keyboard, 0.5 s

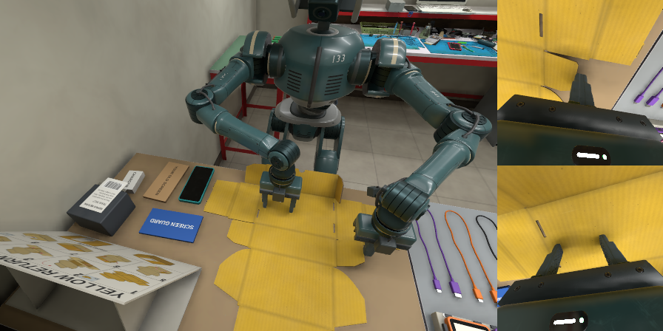R 77 591 414, 0 100 -1, 97 0 -23, 70. L 290 572 261, 2 100 0, 97 -2 -24, 0. Base. Camera 606, -2 71 71, 100 2 0

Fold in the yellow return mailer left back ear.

L> a5 r18 w1
